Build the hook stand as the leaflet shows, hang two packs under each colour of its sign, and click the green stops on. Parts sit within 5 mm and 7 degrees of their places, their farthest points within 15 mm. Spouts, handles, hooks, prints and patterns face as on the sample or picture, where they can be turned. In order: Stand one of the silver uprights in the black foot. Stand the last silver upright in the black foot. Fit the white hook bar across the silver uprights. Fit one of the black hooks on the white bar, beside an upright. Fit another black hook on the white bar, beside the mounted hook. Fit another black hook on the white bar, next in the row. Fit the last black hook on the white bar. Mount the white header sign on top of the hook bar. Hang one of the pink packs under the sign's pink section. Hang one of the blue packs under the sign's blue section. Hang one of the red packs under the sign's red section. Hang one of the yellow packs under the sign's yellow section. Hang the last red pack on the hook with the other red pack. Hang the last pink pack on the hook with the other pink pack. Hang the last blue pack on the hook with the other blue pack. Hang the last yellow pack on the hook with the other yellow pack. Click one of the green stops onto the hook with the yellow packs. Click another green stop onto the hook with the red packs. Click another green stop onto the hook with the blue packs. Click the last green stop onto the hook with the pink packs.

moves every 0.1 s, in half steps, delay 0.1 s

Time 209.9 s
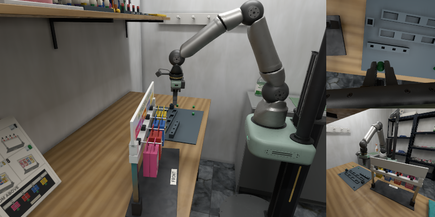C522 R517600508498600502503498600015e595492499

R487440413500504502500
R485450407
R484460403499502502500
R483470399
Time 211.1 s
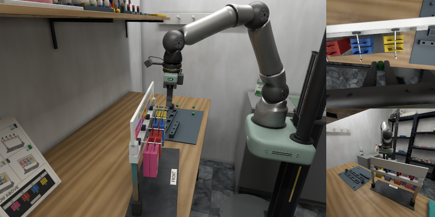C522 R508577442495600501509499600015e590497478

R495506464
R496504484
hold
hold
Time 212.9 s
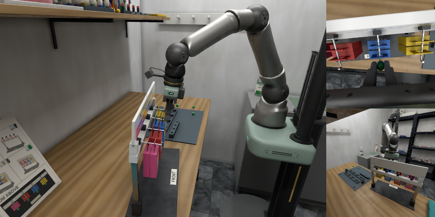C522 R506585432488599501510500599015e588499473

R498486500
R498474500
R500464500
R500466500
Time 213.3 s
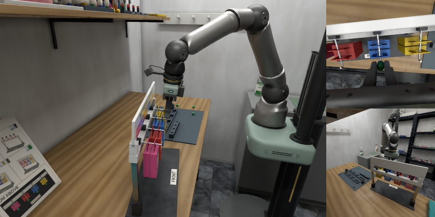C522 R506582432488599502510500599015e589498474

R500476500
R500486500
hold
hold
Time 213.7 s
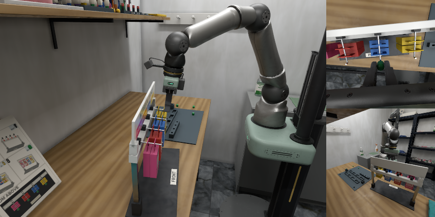C522 R506577432488599501510500599015e590498474

hold
R498524499501500496500
R498544499500500492500
R496540501
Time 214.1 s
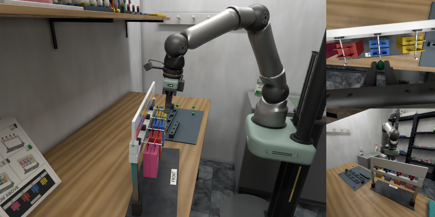C522 R506578432489599502510499599015e589498474

R500522502
R500516500499500504500
R500518500499500506500
R498516500
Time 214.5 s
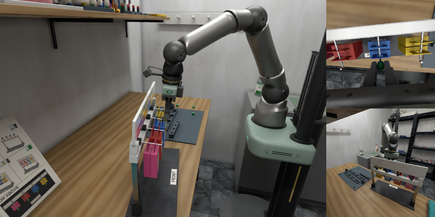C522 R506584432490599501510500599015e587500473

hold
hold
R496506501
R496496501
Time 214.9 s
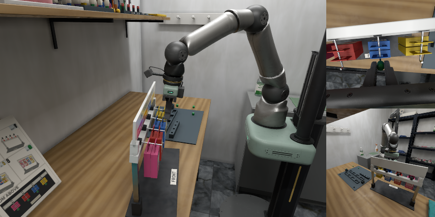C522 R506584432489599501510500599015e588499473

R496484501
R498472500
R500470500
R500476498
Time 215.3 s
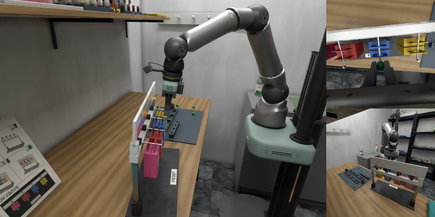C522 R506580432489599501510500599015e589499474

hold
R500496500
hold
hold
R499502504502496500500
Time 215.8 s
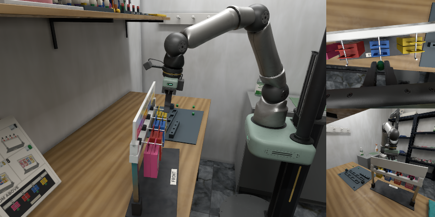C522 R506578432489599501510500599015e589498474

R500502510502490500500
R504500524502480500500
R506496542502472500500
R512492565502464500500
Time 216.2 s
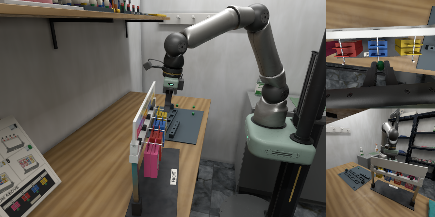C522 R506578435489599502502499600015e590497476

R519492584502456500500
R520502596504454499500
R517520601504454499500
R511540594503456497500
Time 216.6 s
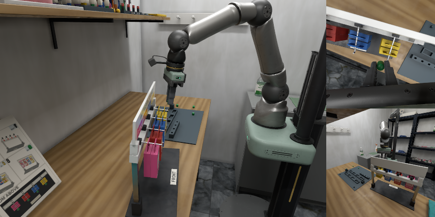C522 R509577452488599500471497596015e596492485

R505554589503460497500
R495570580503462497500
R487576573503464497500
R479580565503466497500
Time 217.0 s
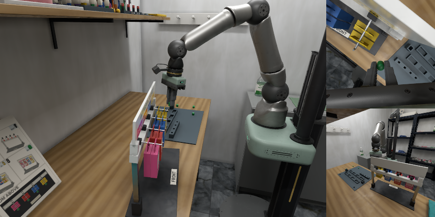C522 R510588472490600499443495582015e595492492

R469580557503466497500e442532516
R457580552503466497500
R447580544503466497500
R439578538503468495500
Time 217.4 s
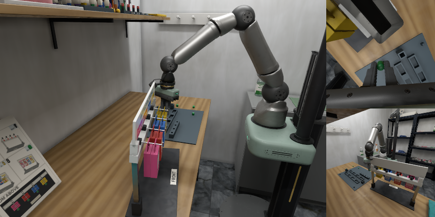C522 R503606485494600499423496564015e583499497

R431574531503468495500
R428574526503470497500
R431574519501472498500
R440572515501474498500
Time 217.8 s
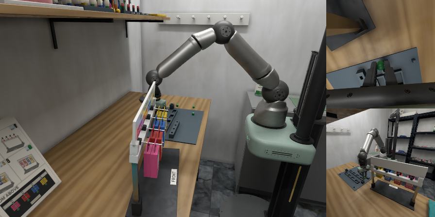C522 R491621491497600500411498546015e565515501

R451568510501478498500
R470552503501484498500
R486534501502492500500
R494514501
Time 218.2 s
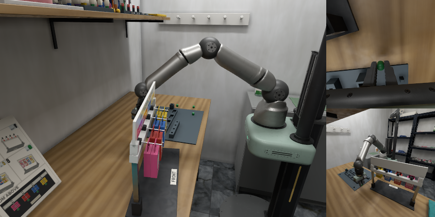C522 R478637494501600501404500528015e554531503

hold
R500500500500500500500
hold
R501498498
R505492495500504500500
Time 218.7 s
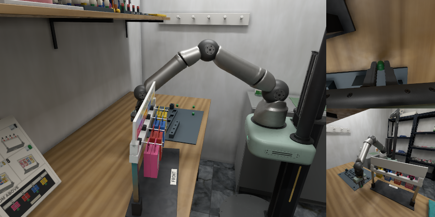C522 R477639494500600502404499527015e553532503

R510482491498510500500
R518466487498518500500
R525452486499526502500
R540436486497536503500
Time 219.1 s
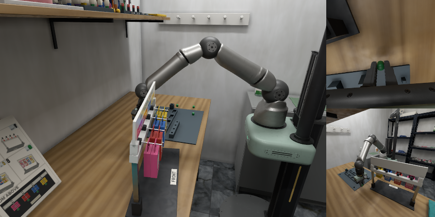C522 R479635493500600501406499534015e555528502

R551424490497540503500
R560418491496540501500
R563416489496536501500
R564418484496534501500
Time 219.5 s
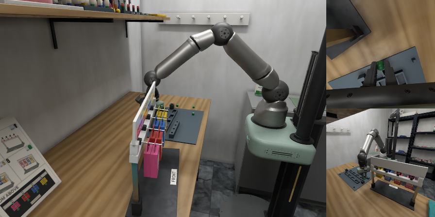C522 R490620490497600499419498559015e567512500

R562418476498534500500
R558418467500534500500
R552420458500534500500
R540422445498538500500
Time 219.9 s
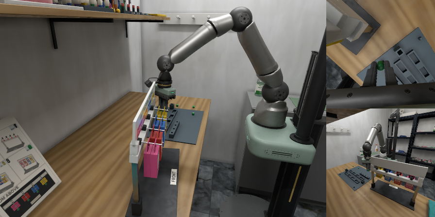C522 R504601485495600498438498578015e585498496

R527426436498540500500
R516432424500544500500
R505440419500546500500
R497454420500548500500
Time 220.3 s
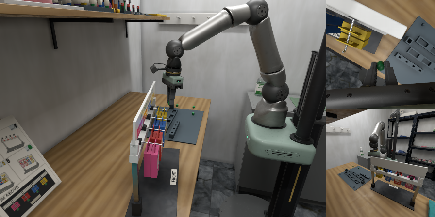C522 R510587474494600499460499592015e596492490

R491466430499548502500
R491482449499540502500
R494494468499532502500
R496502484499522502500
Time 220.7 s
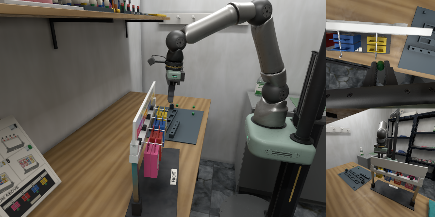C522 R510577456493600501498499600015e596493484

R498502492498512500500
R499502496498506500500
hold
hold
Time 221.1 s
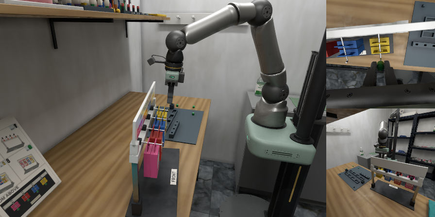C522 R509577454492600501509500600015e595493483

hold
R499520502
R499538504500500502500
R499536502
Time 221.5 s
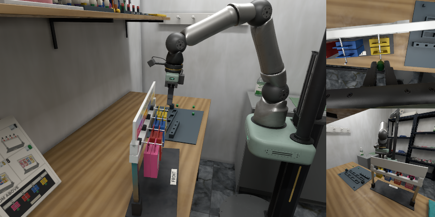C522 R509580454492600501510500600015e595493483

R500522500500500502500
R500518500500500502500
R498514500501500504500
R498508500
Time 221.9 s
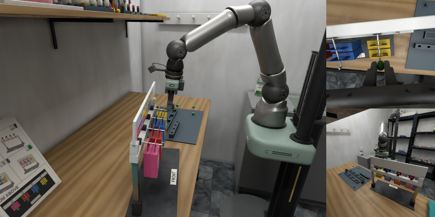C522 R509585454490599501510500600015e594494482

hold
hold
hold
R500510500501500504500
R500516500502500508500
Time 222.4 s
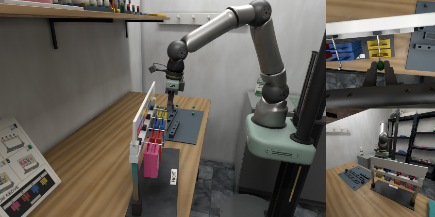C522 R509585454489599501510500600015e594494482

R500520502501500506500
R500524502499500504500
R499526502501500504500
R498526500
